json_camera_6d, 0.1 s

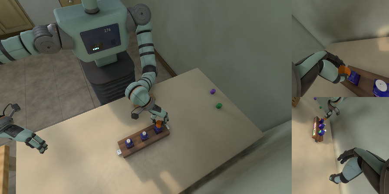R -393 184 493, 13 81 57, 94 9 -33, 45, tips 13 10 105, 21 67 105, 5 68 105. L 64 125 647, 4 72 70, -99 -5 10, 18, tips 13 -22 105, 21 -53 105, 5 -53 105. Base. Camera 724, 1 -55 -83
{"right": {"position": [-0.393, 0.184, 0.493], "rotation": [0.320, -0.583, 0.747, 0.938, 0.087, -0.335], "gripper": 0.045, "thumb": [0.013, 0.010, 0.105], "index": [0.021, 0.067, 0.105], "middle": [0.005, 0.068, 0.105]}, "left": {"position": [0.064, 0.125, 0.647], "rotation": [-0.106, 0.696, -0.710, -0.994, -0.049, 0.100], "gripper": 0.018, "thumb": [0.013, -0.022, 0.105], "index": [0.021, -0.053, 0.105], "middle": [0.005, -0.053, 0.105]}, "base": [0.000, 0.000, 0.000]}

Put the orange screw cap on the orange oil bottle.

{"right": {"position": [-0.393, 0.184, 0.493], "rotation": [0.320, -0.583, 0.747, 0.939, 0.087, -0.334], "gripper": 0.045, "thumb": [0.012, 0.011, 0.105], "index": [0.020, 0.067, 0.106], "middle": [0.005, 0.068, 0.105]}, "left": {"position": [0.065, 0.130, 0.645], "rotation": [-0.096, 0.718, -0.689, -0.995, -0.051, 0.086], "gripper": 0.003, "thumb": [0.015, -0.041, 0.098], "index": [0.019, -0.042, 0.102], "middle": [0.005, -0.045, 0.102]}, "base": [0.000, 0.000, 0.000]}
